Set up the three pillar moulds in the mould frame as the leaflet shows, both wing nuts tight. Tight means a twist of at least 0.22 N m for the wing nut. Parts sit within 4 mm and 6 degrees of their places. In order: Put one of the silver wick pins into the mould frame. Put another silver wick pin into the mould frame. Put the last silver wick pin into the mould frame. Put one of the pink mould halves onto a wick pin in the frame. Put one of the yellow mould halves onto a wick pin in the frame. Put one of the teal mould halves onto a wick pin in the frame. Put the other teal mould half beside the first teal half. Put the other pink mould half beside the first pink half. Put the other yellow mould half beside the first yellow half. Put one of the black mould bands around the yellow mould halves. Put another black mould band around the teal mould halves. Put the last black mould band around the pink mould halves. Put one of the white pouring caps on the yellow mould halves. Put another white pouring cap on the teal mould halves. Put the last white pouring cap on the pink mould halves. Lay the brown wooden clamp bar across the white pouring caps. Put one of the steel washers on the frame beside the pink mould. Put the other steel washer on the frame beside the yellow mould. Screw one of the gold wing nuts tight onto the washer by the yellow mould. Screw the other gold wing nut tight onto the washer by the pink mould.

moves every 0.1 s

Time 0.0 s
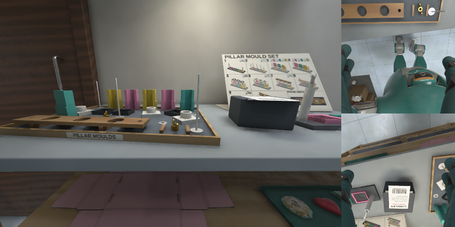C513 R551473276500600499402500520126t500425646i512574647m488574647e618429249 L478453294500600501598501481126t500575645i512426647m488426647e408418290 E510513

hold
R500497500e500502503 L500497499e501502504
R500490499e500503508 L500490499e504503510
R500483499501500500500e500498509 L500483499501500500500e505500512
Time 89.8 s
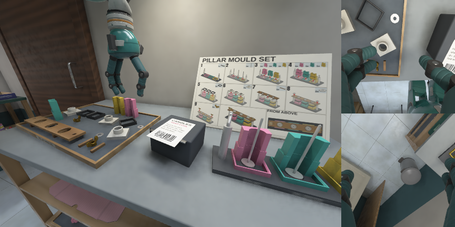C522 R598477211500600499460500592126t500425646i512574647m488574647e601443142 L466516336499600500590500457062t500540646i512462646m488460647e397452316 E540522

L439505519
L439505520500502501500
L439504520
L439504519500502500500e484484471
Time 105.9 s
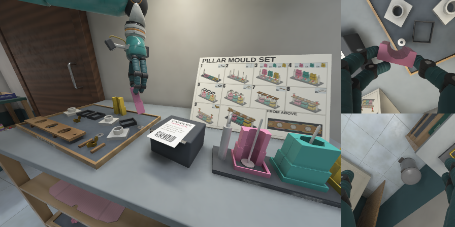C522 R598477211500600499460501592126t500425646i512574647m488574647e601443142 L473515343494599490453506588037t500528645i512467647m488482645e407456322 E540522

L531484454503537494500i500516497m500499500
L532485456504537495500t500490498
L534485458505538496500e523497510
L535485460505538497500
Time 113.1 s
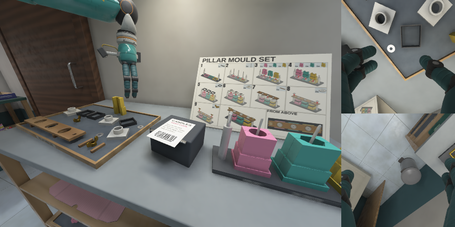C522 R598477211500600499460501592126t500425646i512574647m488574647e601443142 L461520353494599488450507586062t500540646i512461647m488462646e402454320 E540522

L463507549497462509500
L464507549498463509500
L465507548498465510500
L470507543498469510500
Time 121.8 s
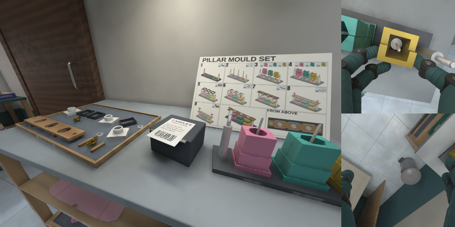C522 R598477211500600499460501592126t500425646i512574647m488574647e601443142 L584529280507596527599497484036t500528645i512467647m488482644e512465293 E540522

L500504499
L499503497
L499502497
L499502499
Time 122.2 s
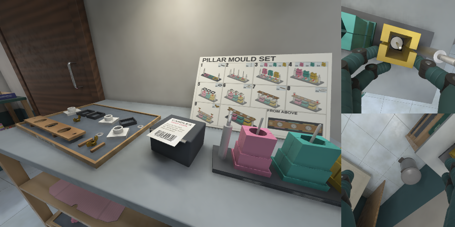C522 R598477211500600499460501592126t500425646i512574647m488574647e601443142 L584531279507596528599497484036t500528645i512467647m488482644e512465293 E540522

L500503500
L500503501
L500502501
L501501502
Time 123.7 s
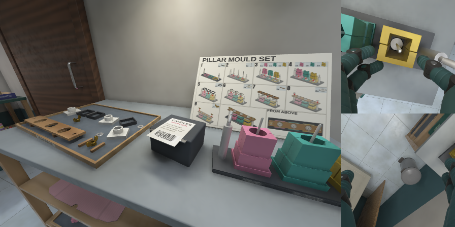C522 R598477211500600499460501592126t500425646i512574647m488574647e601443142 L584531279507596527599497484057t500538645i512459647m488468646e512466293 E540522

L499487500i500501499
L497477501i500502500
L488468504499502501500t500502500i500502500m500498500
L477465507499504502500t500501500
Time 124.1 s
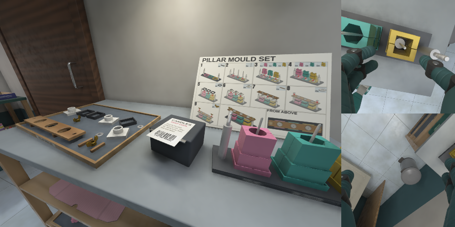C522 R598477211500600499460501592126t500425646i512574647m488574647e601443142 L580520281507596527598498482062t500540646i512461647m488462646e510460296 E540522

L463471512498506502500
L451481515497507503500m500499500
L444490517497509504500
L442497516497510504500
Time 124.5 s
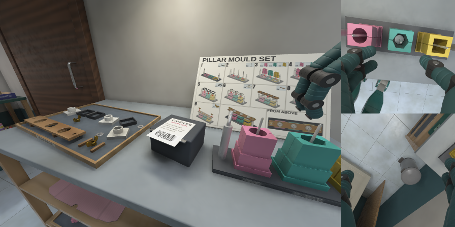C522 R598477211500600499460501592126t500425646i512574647m488574647e601443142 L559513287506597523595501470062t500540646i512461647m488461646e494454312 E540522

L442503517497509504500
L442507518497509504500
L442508520497510504500
L443508522497510503500
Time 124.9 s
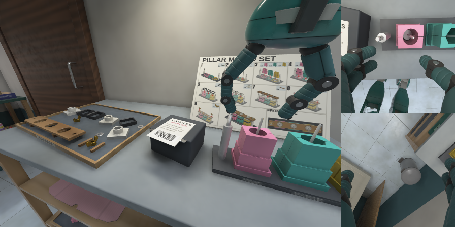C522 R598477211500600499460500592126t500425646i512574647m488574647e601443142 L533515296505598518590504456062t500540646i512461647m488461646e471455325 E540522

L444509524497510503500
L445509526497510503500
L446508529496510503500e434499504
L448508531497510503500e434497498
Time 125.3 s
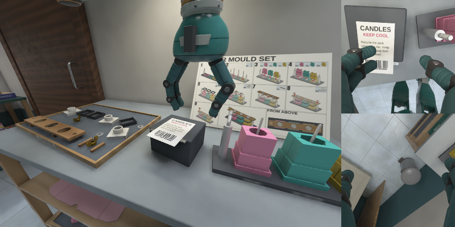C522 R598477211500600499460500592126t500425646i512574647m488574647e601443142 L509519308504599513582504443062t500540646i512461647m488461646e443456331 E540522

L449508533497510503500e436497492
L451507535497509502500
L452508538497509502500
L454508539497510502500
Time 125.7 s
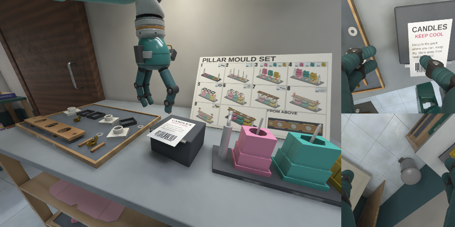C522 R598477211500600499460501592126t500425646i512574647m488574647e601443142 L488523324502600507573503431062t500540646i512461647m488461646e415454326 E540522

L455508541497510502500
L456510541498510502500
L456513541498510502500
L457517539497510501500
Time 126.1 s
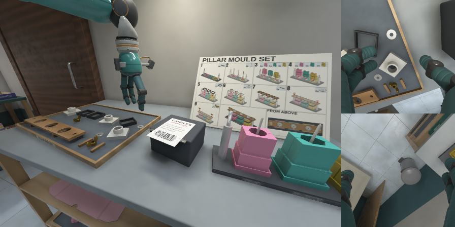C522 R598477211500600499460501592126t500425646i512574647m488574647e601443142 L469528342501600502562502421062t500540646i512461647m488461646e400453318 E540522

L462523535498509501500
L469528529499507501500
L480528519499505501500
L491524508
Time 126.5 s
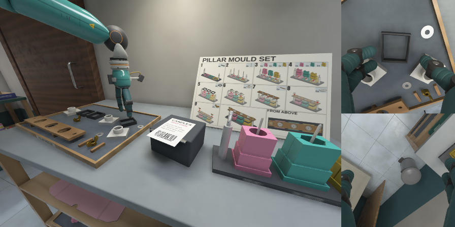C522 R598477211500600499460501592126t500425646i512574647m488574647e601443142 L457539353500600499554499416062t500540646i512461647m488461646e397455317 E540522

L497514502
hold
hold
L500500500
hold
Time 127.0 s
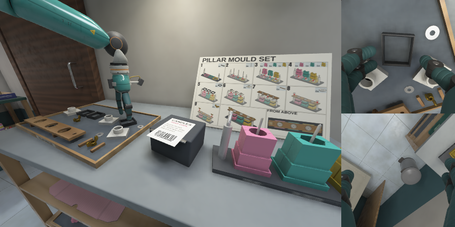C522 R598477211500600499460501592126t500425646i512574647m488574647e601443142 L457541353500600500554500416062t500540646i512461647m488461646e398456317 E540522

L500504501
L500511501500501499500e503499502
L500515501e504502503
L501514501
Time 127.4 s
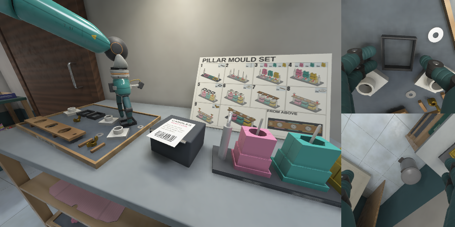C522 R598477211500600499460501592126t500425646i512574647m488574647e601443142 L457546354501600500553500415062t500540646i512461647m488461646e399457318 E540522

L500513500
L500505500501500500500
hold
hold
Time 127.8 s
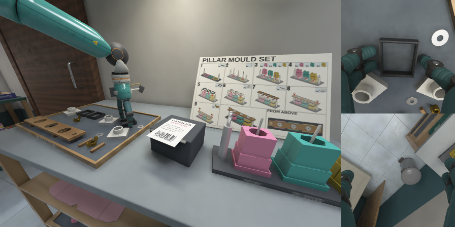C522 R598477211500600499460501592126t500425646i512574647m488574647e601443142 L457549354500600500553500415062t500540646i512461647m488461646e399458319 E540522

hold
L500501500t500492500i500508500m500508500
L499501500t500488500i500512500m500512500
L499501500499500501500t500488500i500512500m500512500
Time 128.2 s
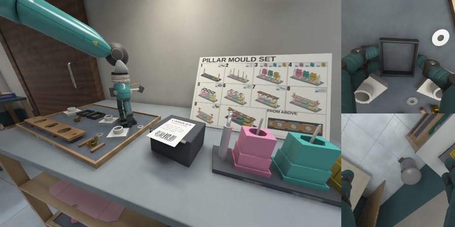C522 R598477211500600499460501592126t500425646i512574647m488574647e601443142 L457549354500600500553500415050t500534646i512467647m488468647e399458319 E540522

Lt500495500i500504500m500503500
Lt500496498i500501499
L501500499t500492498i500504499m500504499
L502492499t500491497i500505498m500506498
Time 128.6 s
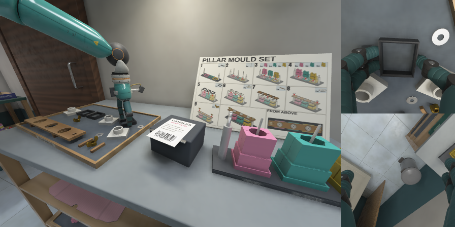C522 R598477211500600499460501592126t500425646i512574647m488574647e601443142 L457548354499600499553500415049t500533646i512467647m488467647e399458319 E540522

L505482499i500506499m500507498
L516472497500503500500t500490498i500508499m500508499
L530466493500506500500m500508499
L544467490500508500500
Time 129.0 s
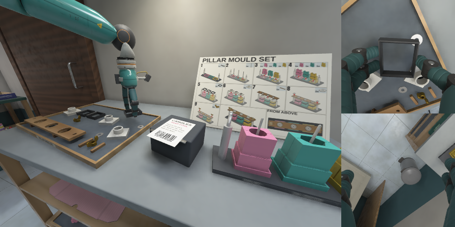C522 R598477211500600499460501592126t500425646i512574647m488574647e601443142 L466536351500600500548500412049t500533645i512467647m488467647e401456319 E540522

L553472488500509500500
L557477486500510500500e537503519
L559481485500510500500e542502518
L560484485499511500500
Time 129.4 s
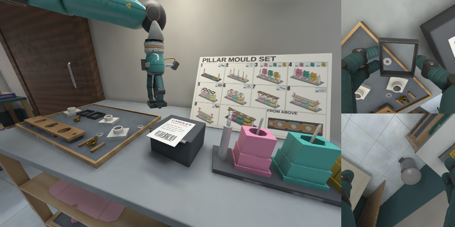C522 R598477211500600499460501592126t500425646i512574647m488574647e601443142 L491526345500600500534500406049t500533645i512467647m488467647e417457327 E540522

L560485484499511499500
L559487481500511499500
L558486479500511500500
L557485476500511500500
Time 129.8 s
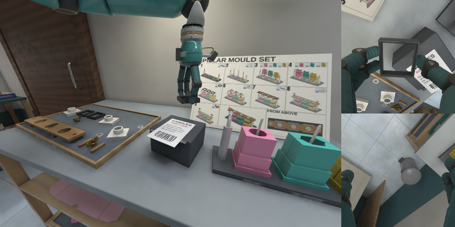C522 R598477211500600499460501592126t500425646i512574647m488574647e601443142 L517520336499600499517499402048t500533645i512467647m488467647e440459331 E540522

L556485474500511499500e554496498
L555486472501511499500e553494494
L553486470501511500500e553495489
L551486467500511500500e552495485
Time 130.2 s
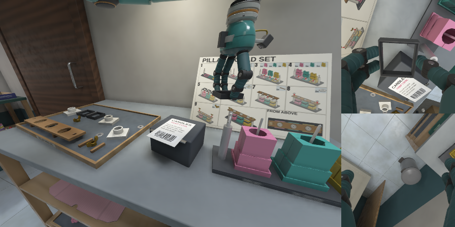C522 R598477211500600499460501592126t500425646i512574647m488574647e601443142 L541513322499600500500500400048t500533645i512467647m488467647e464458328 E540522

L551485464500511499500
L549487462500511499500
L548486461500511499500
L547490460500511500500
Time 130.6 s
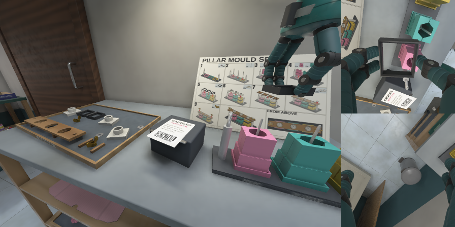C522 R598477211500600499460501592126t500425646i512574647m488574647e601443142 L562507305500600500483500401048t500533645i512467647m488467647e486455318 E540522

L547495459500511500500
L545504461500511499500
L541514464500510499500
L530526473501507499500
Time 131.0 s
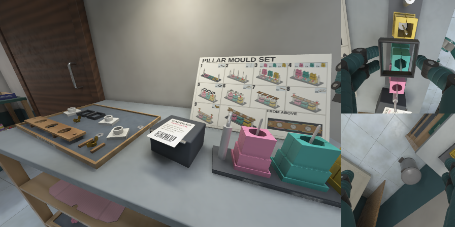C522 R598477211500600499460501592126t500425646i512574647m488574647e601443142 L581511288499600500468499405048t500533645i512467647m488467647e505457300 E540522

L520534483501505499500
L510535492
L504529497
L501517500
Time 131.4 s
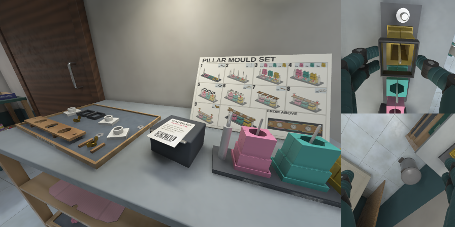C522 R598477211500600499460501592126t500425646i512574647m488574647e601443142 L585524285500600500465500406048t500533645i512467647m488467647e511465294 E540522

hold
L499500500
hold
hold
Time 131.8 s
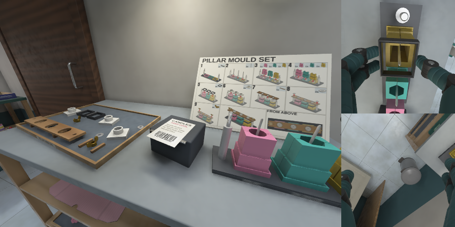C522 R598477211500600499460501592126t500425646i512574647m488574647e601443142 L585525285500600500465500406048t500533645i512467647m488467647e510465295 E540522

L500501499500500499500
L500502497500501498500
L500503498
L500504500
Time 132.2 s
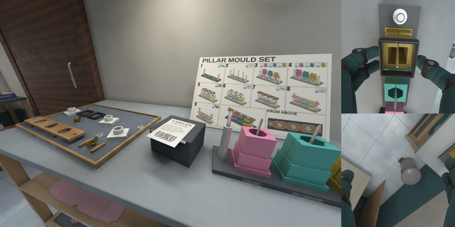C522 R598477211500600499460501592126t500425646i512574647m488574647e601443142 L585526284502600500465501407048t500533645i512467647m488467647e510466296 E540522

L500508500
L500513500
L500519500
L500521499
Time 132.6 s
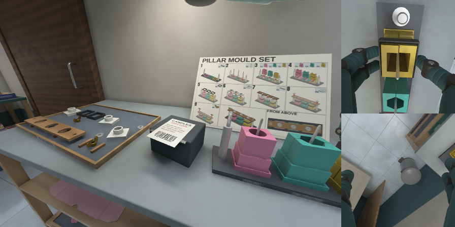C522 R598477211500600499460501592126t500425646i512574647m488574647e601443142 L585533284502600500465501406048t500533645i512467647m488467647e510469296 E540522

L500519499
L500515500
L500509500
hold
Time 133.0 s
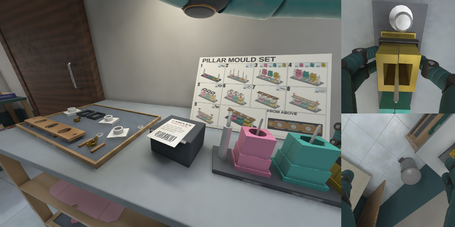C522 R598477211500600499460501592126t500425646i512574647m488574647e601443142 L585538284502600500465501406048t500533645i512467647m488467647e510472295 E540522

hold
Lt500493499i500506499m500506499
L500499500t500498500i500502500m500502500
Lt500501500i500499500m500499500
Lt500502500i500498500m500498500
Lt500503500i500496500m500496500
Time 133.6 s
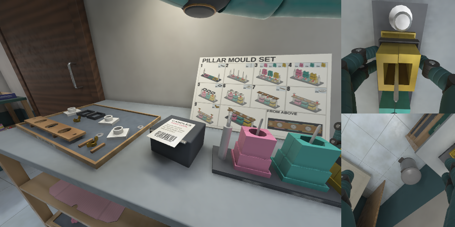C522 R598477211500600499460501592126t500425646i512574647m488574647e601443142 L585538284502600500465501406052t500535646i512466647m488466647e510472295 E540522

Lt500504500i500496500m500496500
L500499500t500505500i500496500m500496500
L500496501m500497500
L500486501
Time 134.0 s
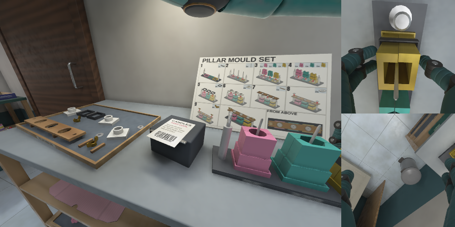C522 R598477211500600499460501592126t500425646i512574647m488574647e601443142 L585537284502600500465501406060t500539646i512462647m488462647e510472296 E540522

L499473500
L497458501500498500500
L493449504500496501500
L482452510500491501500
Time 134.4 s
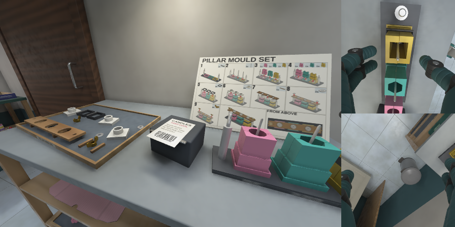C522 R598477211500600499460501592126t500425646i512574647m488574647e601443142 L583520285502600501467501405062t500540646i512462647m488461647e508462298 E540522

L469461515499484500500
L456473522499477500500
L447483526499473501500
L443494528499471501500
